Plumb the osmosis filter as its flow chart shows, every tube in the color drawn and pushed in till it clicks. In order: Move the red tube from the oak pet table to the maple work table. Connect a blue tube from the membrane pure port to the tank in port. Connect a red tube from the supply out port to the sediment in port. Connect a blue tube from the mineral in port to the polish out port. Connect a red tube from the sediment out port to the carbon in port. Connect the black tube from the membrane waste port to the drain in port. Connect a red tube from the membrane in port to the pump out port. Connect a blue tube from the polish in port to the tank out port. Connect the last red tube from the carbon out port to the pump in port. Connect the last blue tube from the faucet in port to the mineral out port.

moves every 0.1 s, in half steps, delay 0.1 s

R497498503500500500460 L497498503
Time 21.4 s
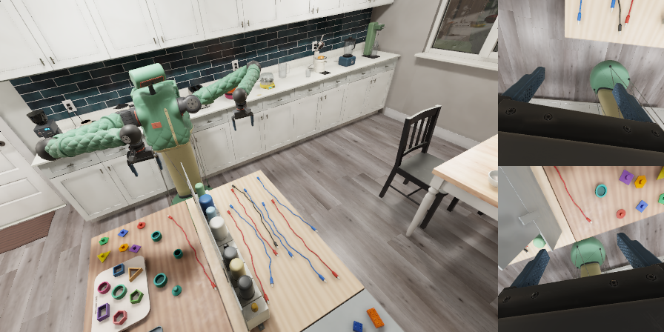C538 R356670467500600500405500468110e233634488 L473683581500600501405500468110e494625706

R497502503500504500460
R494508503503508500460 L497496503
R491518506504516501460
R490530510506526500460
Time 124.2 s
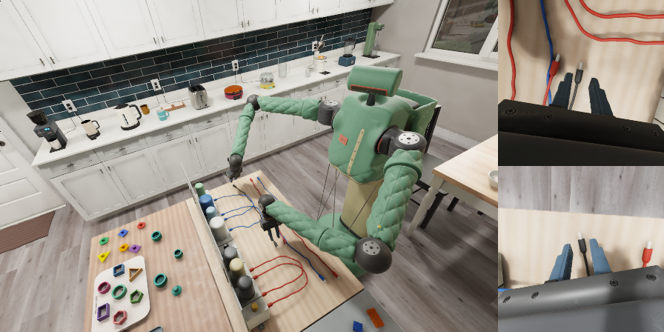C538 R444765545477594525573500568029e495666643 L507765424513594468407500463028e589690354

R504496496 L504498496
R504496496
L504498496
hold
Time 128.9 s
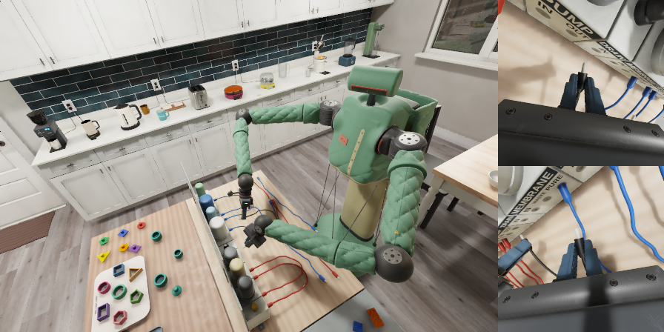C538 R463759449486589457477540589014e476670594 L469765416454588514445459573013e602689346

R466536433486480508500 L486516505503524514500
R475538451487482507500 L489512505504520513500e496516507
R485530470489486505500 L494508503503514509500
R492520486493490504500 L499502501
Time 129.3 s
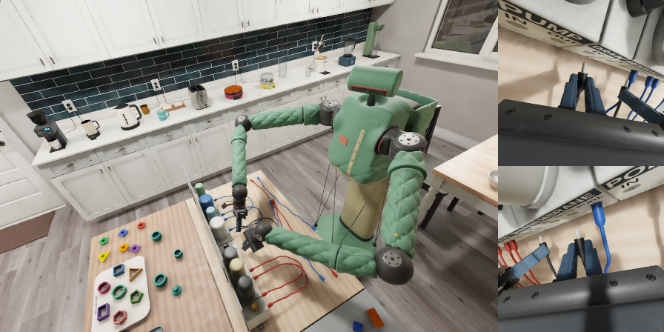C538 R457766438489584447463546581014e475677586 L466768417449583523460453579013e603692346

R497508494 L501498501500502500500
hold
R503498500 L501498501
hold
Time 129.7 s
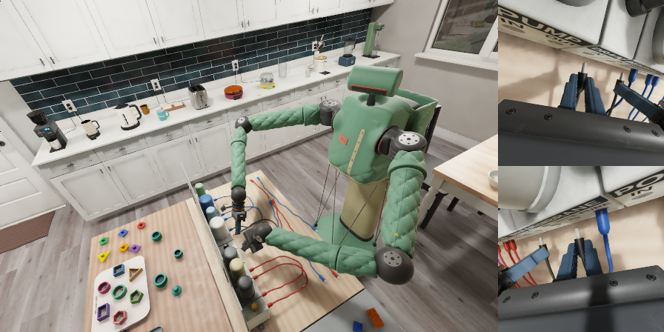C538 R456768437489583446461547579014e475678585 L466768417450583524461453579013e603692346

hold
hold
R503496503 L503496503
R503498503 L501496504
R503498503
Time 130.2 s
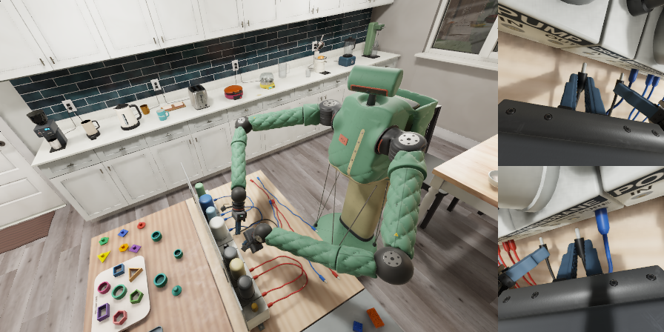C538 R456768437489583446461547579014e475678586 L466768417450583524461453579013e603692346

L501496501
hold
hold
R499496499 L499496499
R496496496 L494496497
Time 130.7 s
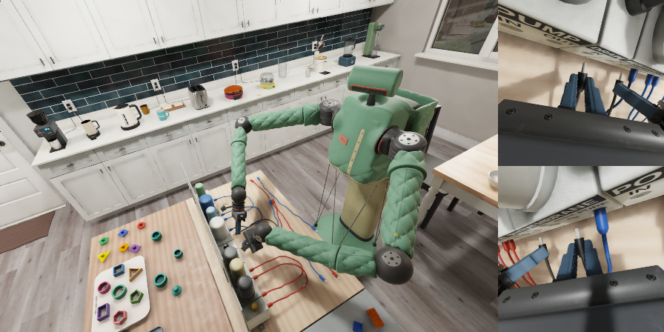C538 R456768437489583446461547579014e475678585 L466768417450583524461453579013e603692346

R490496493 L489496494
R486496491 L486496491501502501500
R483496491499500501500 L483496491
R482496490 L483496491500500500500
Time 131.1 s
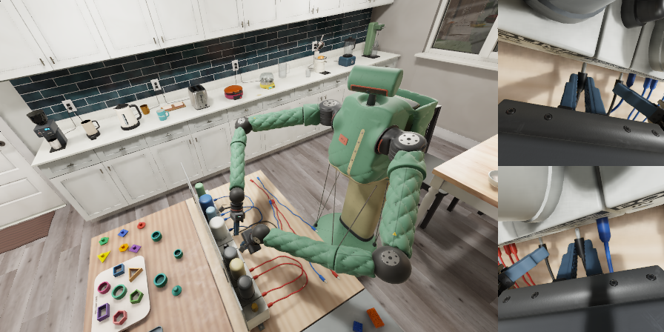C538 R453768435489583445461547579014e475678584 L462768415449583525462453579013e601692347

R483496491 L482496493
R480494491 L483496491
R482494493 L483496491
R482494493 L482496490
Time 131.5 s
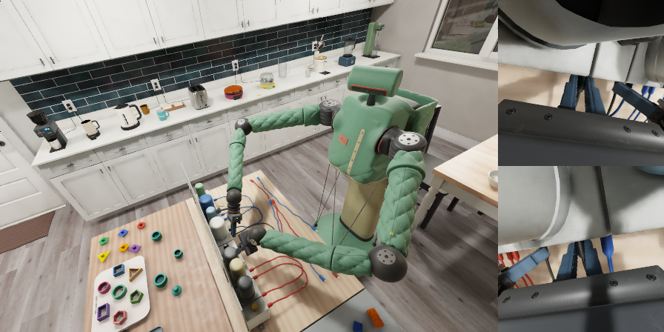C538 R450768433489583446461547579014e475679581 L459768414450583525461453579013e599692348

R480494491e499504476 L478496488
R476494490 L476496487
L476496487
hold
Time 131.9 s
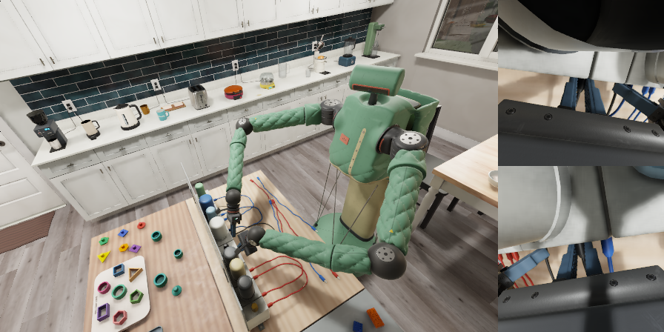C538 R450768433491584446461547579014e475679580 L459768414452584526461454579014e597693350

hold
R493494498 L493496496
R506494503 L507496502
R507494504497502503500
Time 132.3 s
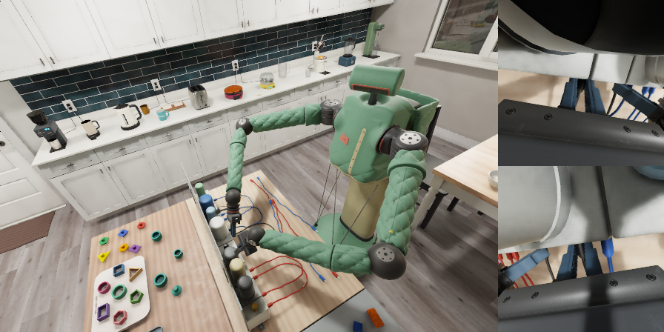C538 R450768433490583446461547579014e475679581 L459768414450583525461453579013e598693349

R503494503 L504494501
hold
hold
hold
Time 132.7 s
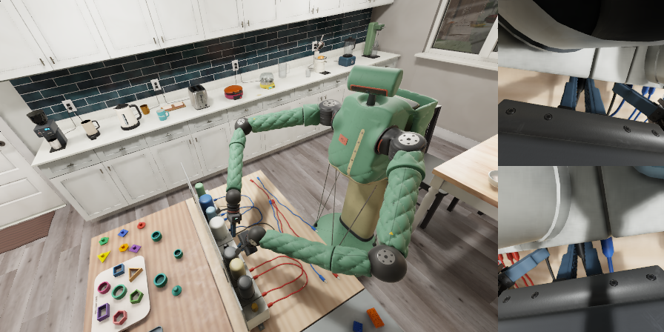C538 R450768433490583446461547579014e475678581 L459768414450583525461453579013e599692348

hold
hold
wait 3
R503494503499502501510 L504494501500498503510
hold
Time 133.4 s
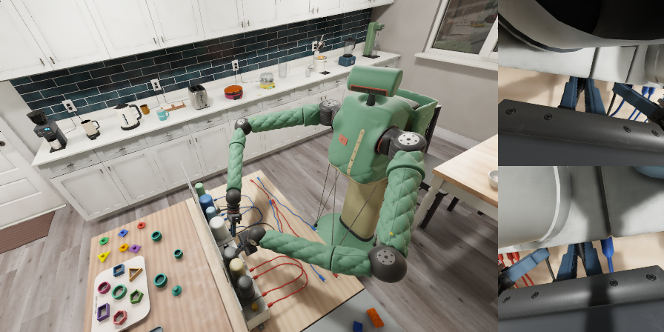C538 R450768433490583445461547579014e475678582 L459768414450583525461453579013e599692348

hold
hold
R501496501501502501477 L504496499499498499477
R501490504501506501500 L504492496499496499500
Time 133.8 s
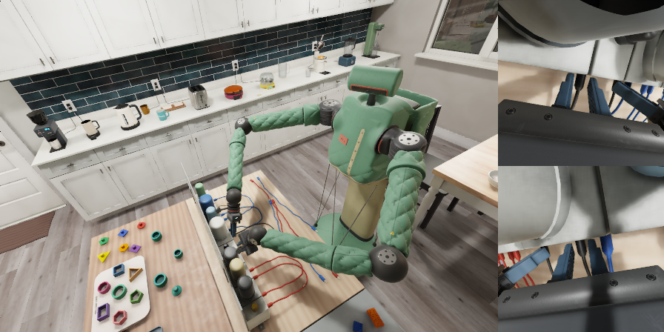C538 R450768434489583445461547579024e475678582 L460768414449583524461453579023e600692348

R501480510504512501500 L510480493496490499500
R501466518508520503500 L516468490492482497500
R501450533510526504515 L524452485490476496515
R502436545510532504500 L534438481489474494500
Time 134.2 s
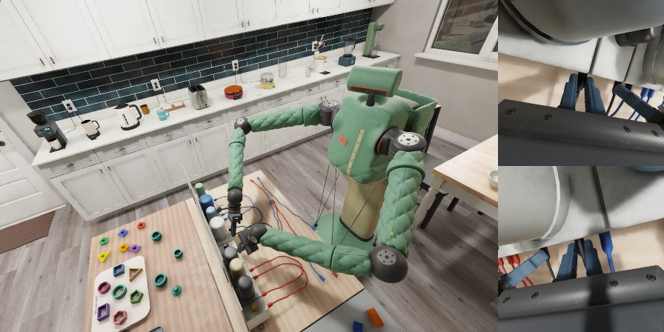C538 R450766434483585450468543584015e475675583 L460766413450585517453457577014e600689347

R510448560510532504500e500472517 L541446485490474493500
R517480567511530503500e501484518 L541478502492474491500
R514500584511528500500 L542500506492474491500
R517508595513528499500 L548508512492476491500
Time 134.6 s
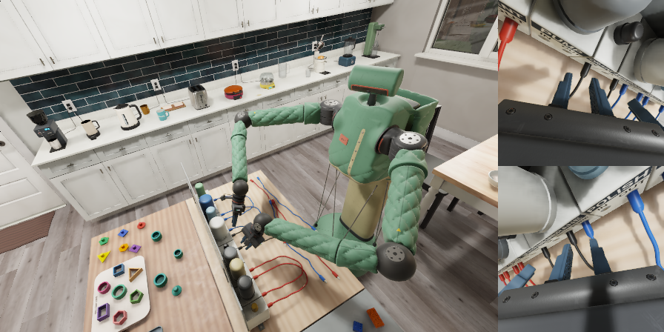C538 R452757451469588463489536593029e476669591 L470757412452588500436465568029e601684345

R522508604513526499500 L556508518492476491500
R529504608511526500500 L562504521492474491500e491502506
R532502611511528500500 L563502519492474491500e487500507
R529504608511528500500 L559504518493476490500
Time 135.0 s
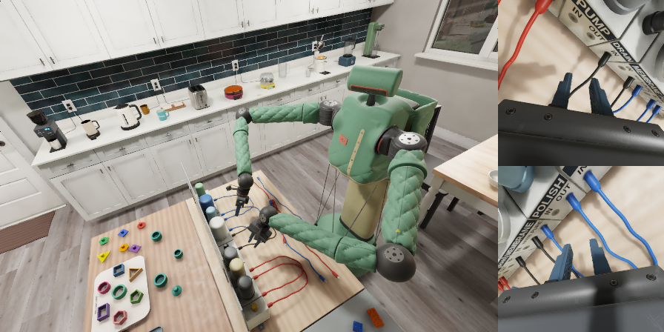C538 R456759470464590475505529596029e479668605 L480759415458590488424472559029e602684345

R528508609511526497500e517502555 L561508517495474489500
R526506608511526497500e517494553 L558506517495474489500
R528506607511528497500 L559506518493476490500
R528508609511528497500 L562508518495476489500
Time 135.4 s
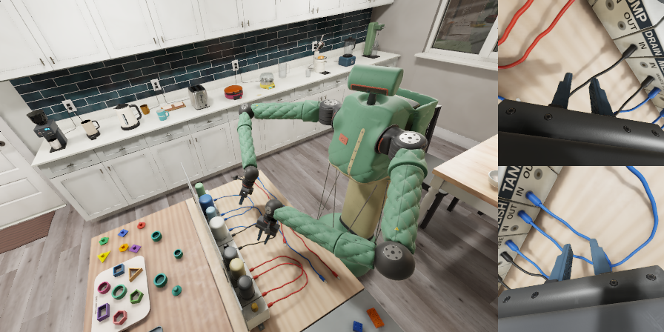C538 R462761493462592489524522595029e483668620 L493761419468592478412481544029e600685346

R526502605510526496500 L558502517496474490500
R529504611511528495500 L560506519497474489500
R529504608511528495500 L559506518496476487500
R529504608511528495500e530498554 L561506517496474487500
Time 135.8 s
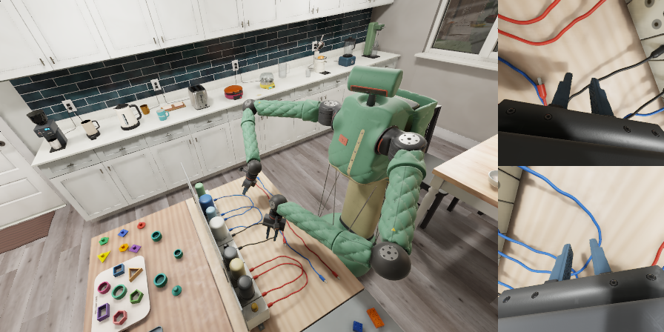C538 R467762515464593503543514589029e490668635 L505763423480593470405489528029e599687347

R526506608511528495500e533498557 L559506515497474489500
R528504607510528496500e536498557 L558506517499476490500
R528506601509526494500 L549506514499480490500
R527504597509524494500 L537502509499484493500
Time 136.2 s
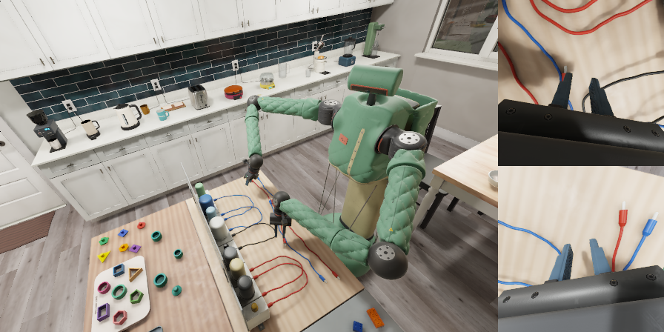C538 R473764538469594516561506579029e500668649 L517765426493594466401497511029e598690348

R521502582507520493500 L523500506499490496500
R517500561506516494500 L511500503500496497500
R511498531
R505498511
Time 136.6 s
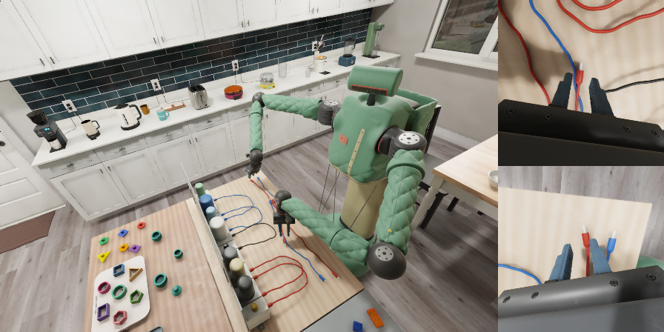C538 R476765554476594524571500571029e506668658 L520765427499594465400500505029e598691349

hold
hold
hold
hold
hold
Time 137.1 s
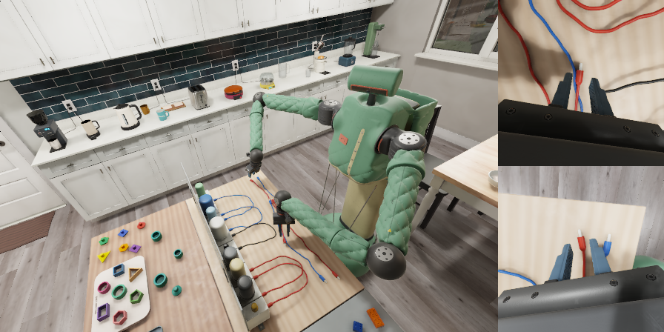C538 R477765555476594524571500571029e507668658 L520765427499594466400500505029e598691349

R503496497 L504498499
hold
hold
R501496499500502500500
hold
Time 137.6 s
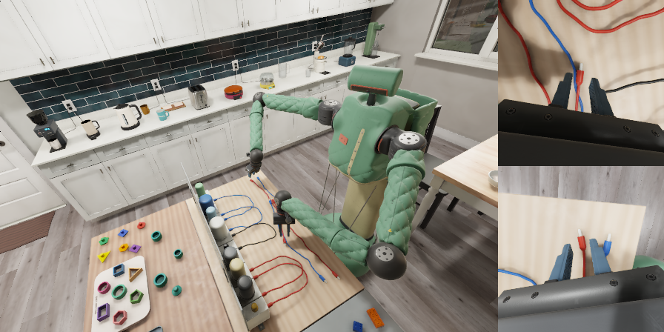C538 R477765554476594524571500570029e506668658 L520765427499594466400500505029e598691348

R503498500 L501498499500500500493
R503508500 L501502499500498497500
R503520500 L501508499500496492500
R501536499 L499520499500494483500
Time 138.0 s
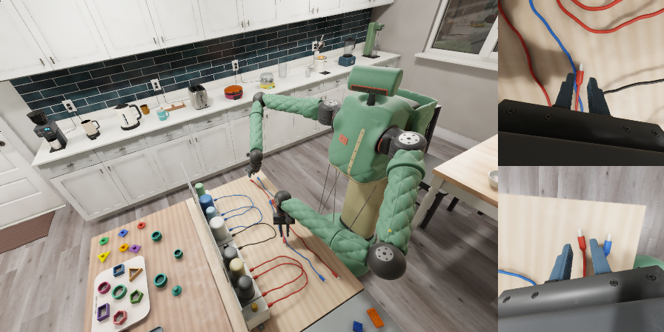C538 R476767554476594524571500570029e506669657 L520766427500594466400502504022e597692349

R501546499e479510473 L497528500500492480500
R500544500500502500500e482514476 L499534499499490482500
R500534500e485514479 L501532499500494486500
R504522499 L506528500500496492500
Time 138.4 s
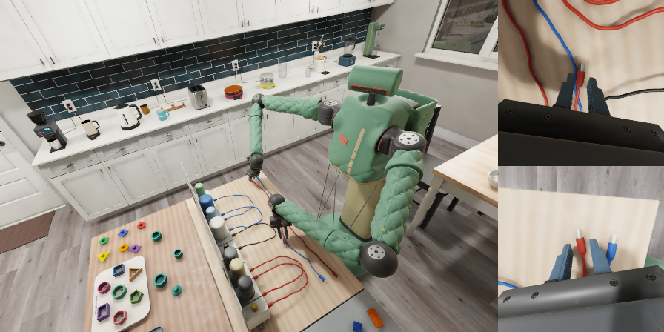C538 R476776554477594525572500569029e504671654 L519773427515593466401515498022e593695353

R504512499 L508524500
L507516499
L504510499
L503504500
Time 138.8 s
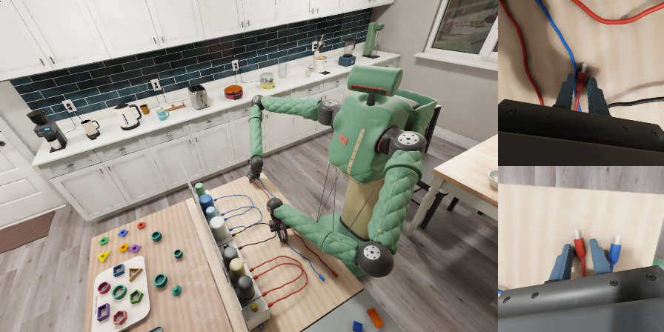C538 R476779554476594525572500569029e503672654 L520777427517592466402518497022e593697354

hold
R501498499501500501471 L503498500500500500478
hold
R503498500500500500500
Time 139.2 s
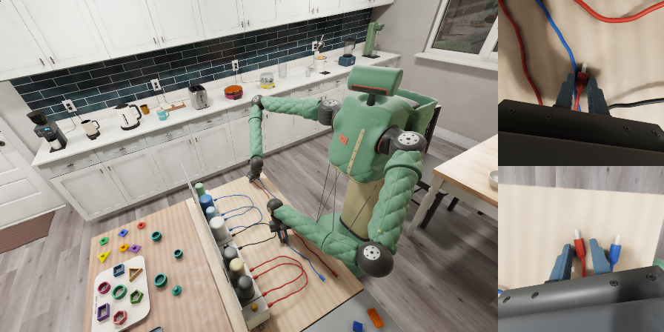C538 R476779554476594525572500569016e503672653 L520778427518592466402518497014e593698354

hold
hold
hold
R499486499497496500500 L497488497503504503500
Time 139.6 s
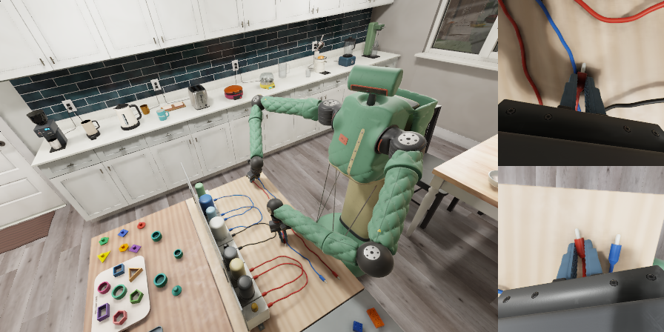C538 R476779554476594525572500569014e503672654 L520778427518592466402518497014e593698354

R496470496496492499500 L490474496504508504500
R490448490493486498500 L483452491507512507500
R485434481490480498500 L478440488510516510500
R475434463487476498500 L471438481511520512500
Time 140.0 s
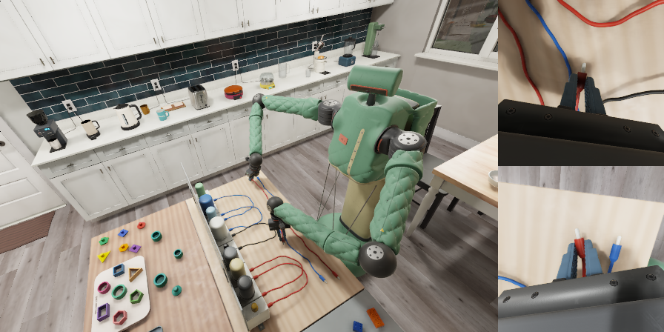C538 R474770552475595518565503576014e507669658 L516770425510595469401513506014e595693351

R468444441486474497500e483478483 L471450475511522512500
R462456420486474497500 L471462467511524512500
R458464404487472498500 L471470461513524510500
R459470400489474497500 L474476461513524510500
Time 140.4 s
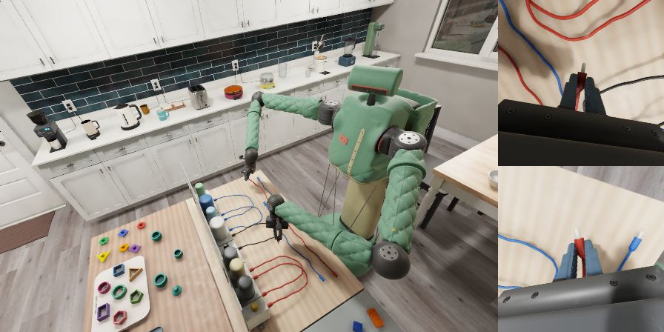C538 R465760534476597502547510588014e502666652 L509761418497597478403503526014e601687346

R462470397489474497500 L474474461513524510500
R472474399489474497500 L474474464510524510500
R481480394489472497500e452498424 L469474466510524510500
R493490392490472498500e452498419 L467482471510524510500
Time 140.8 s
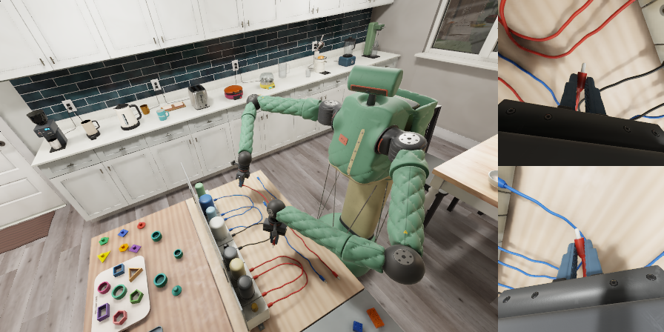C538 R459757516479597492533515593014e493665639 L503757412488598485409495540014e608684342

R503496391490474501500e455504416 L462488478510524510500
R510500390490476504500e458510413 L456492484510524510500
R510500387490476504500e459510409 L452494488507524510500
R510502390491476506500 L452498491505522511500
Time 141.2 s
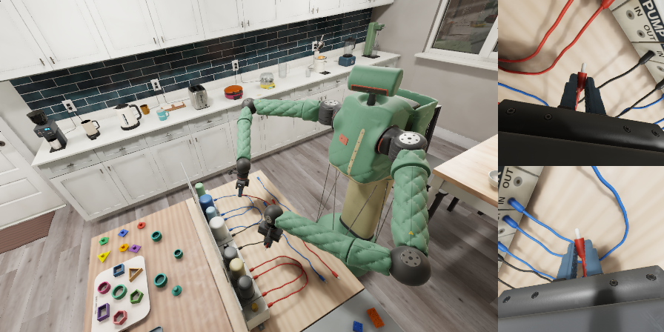C538 R460757492480596482515522597014e484665622 L494755408480598495418486555014e610684341

R510506390491476506500 L452504491504522513500
R512504388491476506500 L452508488505522514500
R510502390490476507500 L455512491505522514500
R510502387490476507500e476516406 L458514491504522516500
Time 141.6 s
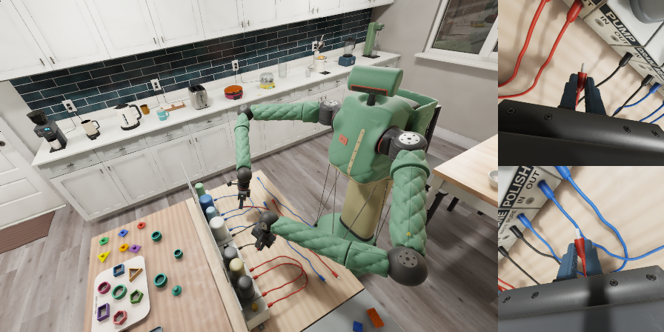C538 R461758469480594472497528596014e478668605 L484758406471596502429477567014e609687342

R510504387491476506500e479516403 L461516494504522516500
R510504390491476506500e483520402 L468518498504522516500
R509504391490476504500e487522409 L476518501504520516500
R507508398489476505500e492528414 L482522504504520516500
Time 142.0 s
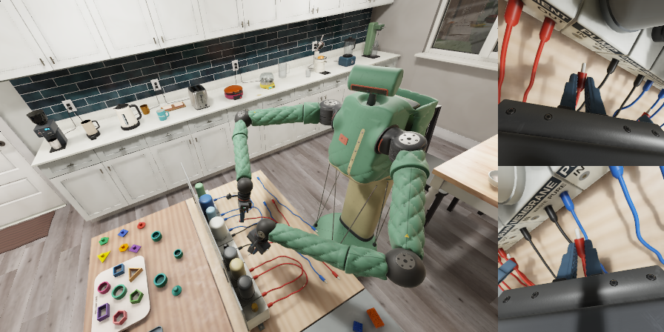C538 R463760445483591463479533592014e475671586 L476762405461592510444468576014e609691343

R503514411489478505500e496532424 L482520504504520516500
R496524432489480505500e498532441 L484518504504518516500
R491530453489482505500 L487514504504514513500
R491526473490486504500 L493506504
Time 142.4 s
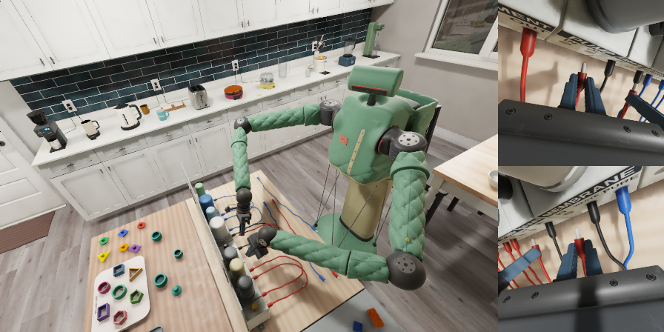C538 R462765430486588454464539585014e474676575 L472767405453587518458460581014e611695343

R493516487494490503500 L497500503501504504500
R497508497 L500498503
L501498501500500500500
hold
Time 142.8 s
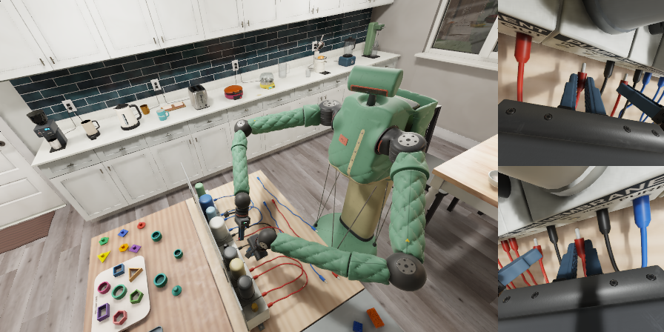C538 R461768427487586451460540582014e475678574 L472767405452586519460459582014e612696343

hold
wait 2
R500496506 L501496504
L500496506
hold
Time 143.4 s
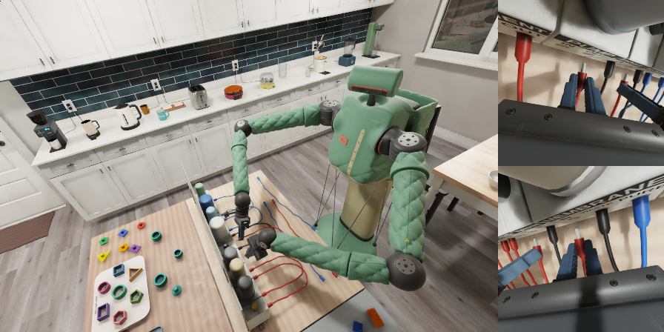C538 R461768428487586451460540582014e475678575 L472767405453586519460459582014e611696343

hold
hold
R499498499499500499500 L499498499499500501500
R494498497 L493498496499498504500
R490498496 L486496494499498504500
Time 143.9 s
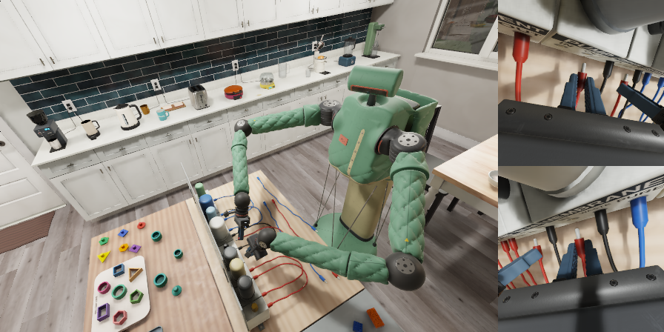C538 R460768427487586451460541582014e475678574 L471767405451585519460459582014e611696343

R487496493501498499500 L485496493499498504500
R483496491 L482496493
R482496490500500500500 L483498494e476500512
R483498491 L480496491
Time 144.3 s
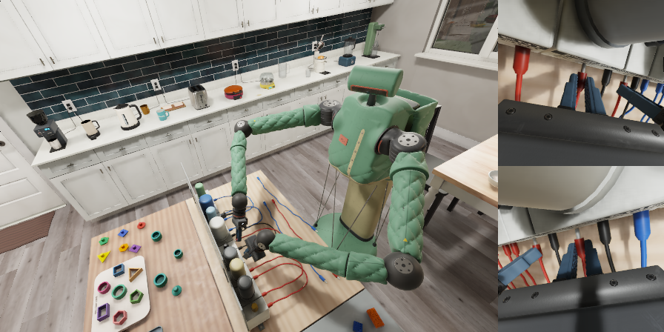C538 R457768426489587451459541582014e475678572 L467767404450585518460459582014e609696344

R479496493 L482496490
R480496494 L482496490
R482496495 L482496490
R477496494 L479496487
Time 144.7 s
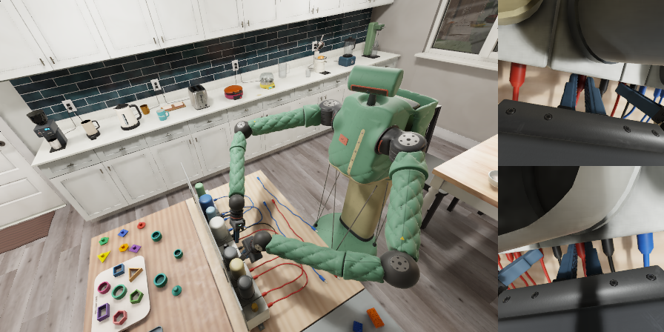C538 R454768424489587451459541582014e475679570 L465767402451585519460459582014e607696345

R476496493 L476496487
hold
R476496493
hold
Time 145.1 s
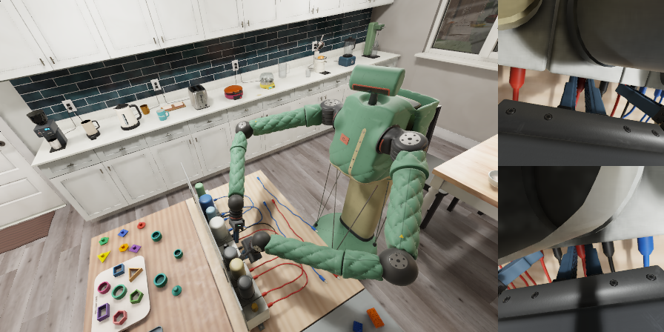C538 R454768424490587452460541582014e475679569 L465767402453586520460459582014e605696346

hold
L479496487
L475496485
hold
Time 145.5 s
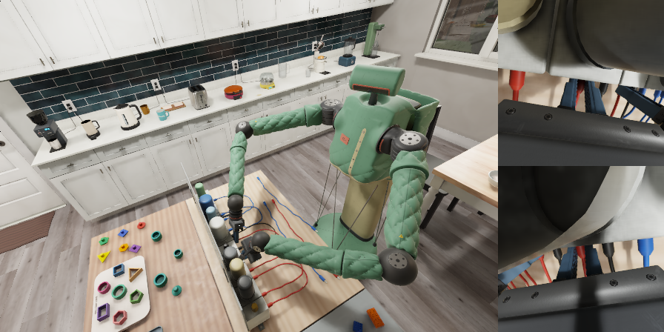C538 R454768424491587452459541582014e475679569 L464767402453586520460459582014e605696346

L476496487496496507500
hold
hold
R492496500 L492496494
R503496506 L506496500
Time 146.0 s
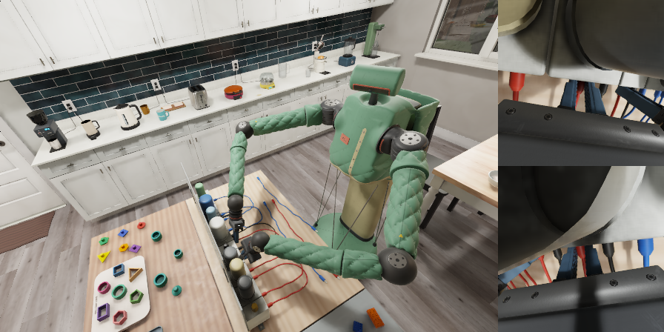C538 R454768424491587452460541582014e475680569 L464767402453586520460459582014e605696346

R504496507
R501496504 L503496500
hold
hold
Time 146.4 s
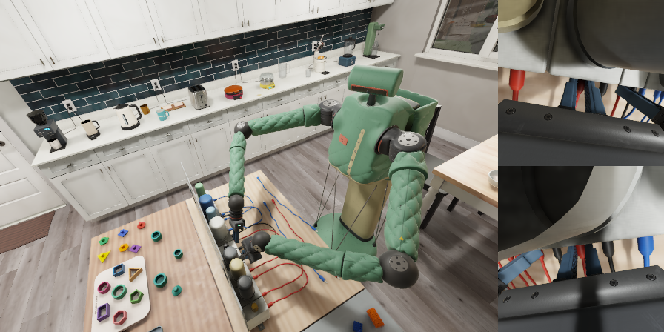C538 R454768424489587451460541582014e474679570 L464767402451585519460459582014e607696345

hold
hold
hold
hold
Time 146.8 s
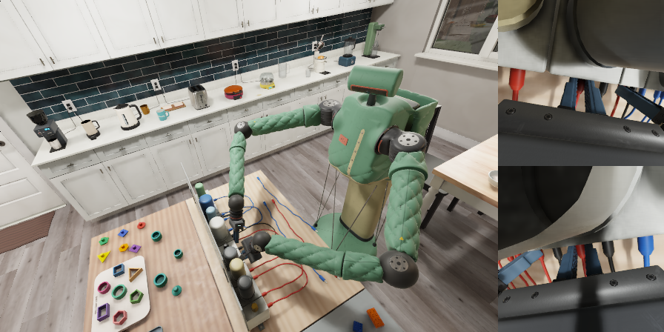C538 R454768424489587451460541582014e475679570 L464767402450585518460459582014e607696345

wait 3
R501496504499502501510 L503496500499500501510
L504496501499500501507
hold
hold
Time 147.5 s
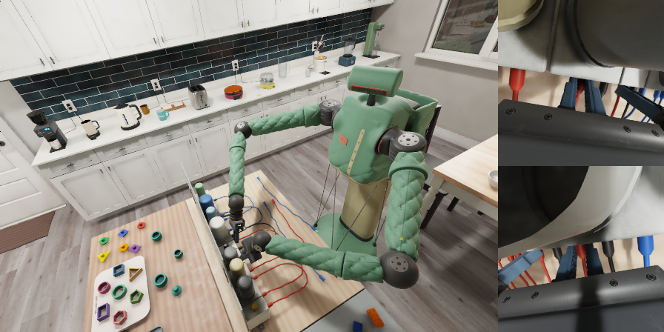C538 R454768424489586451460541582024e475679571 L464767402450585518460459582021e607696345

R503498503 L503496500
hold
hold
L506498506500500497500
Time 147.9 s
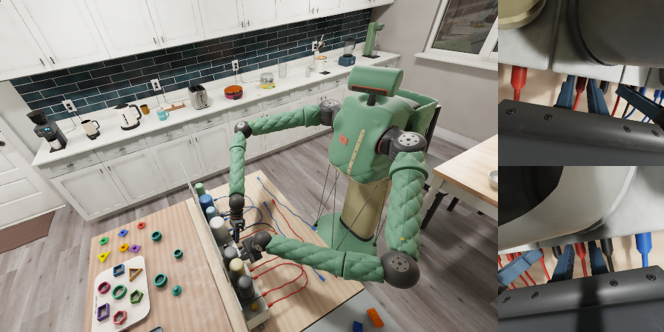C538 R454768424488586451460541582024e475679571 L465767402450585518460459582021e608696345

L513498510
L520498512
L524500513501502499500
L525500515
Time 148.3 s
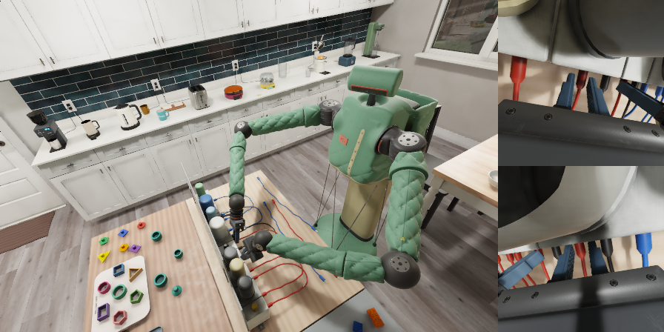C538 R454768424488586451460541582024e475679571 L467767403451585518460459582021e609696344

L521500513500500497500
L514500509500500497500
L510498507
hold
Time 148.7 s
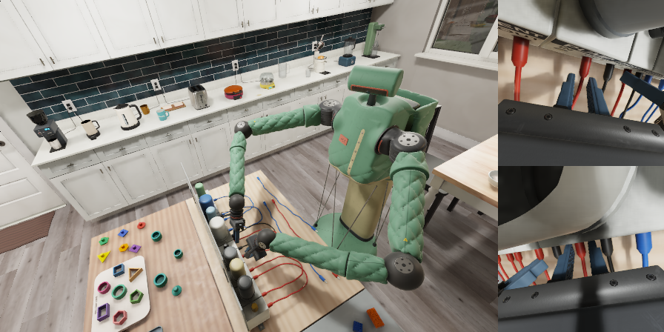C538 R454768424488586451460541582024e475679571 L471768405452586519460460582021e611696343

hold
L500498503500500500479
hold
hold
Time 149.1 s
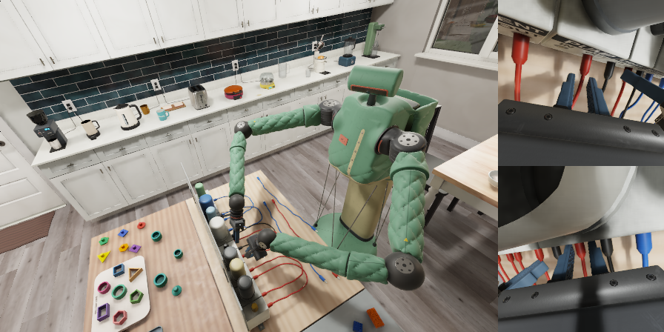C538 R454768424488586451460541582024e475679571 L471768406452586519460459582006e610696343

hold
hold
L500496500
L497496497
L490496496
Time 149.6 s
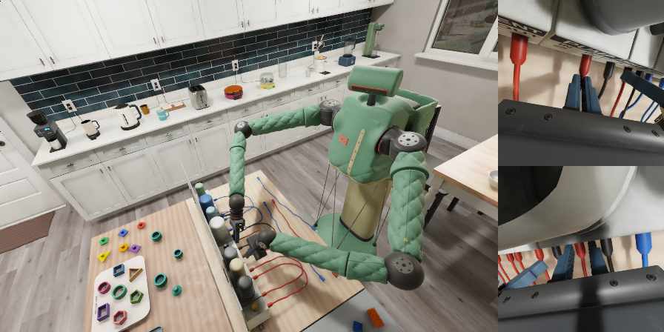C538 R454768424488586451460541582024e475679571 L471768406453586519460459582005e610696343

L485496493
L478496488
L473496484
L472496483
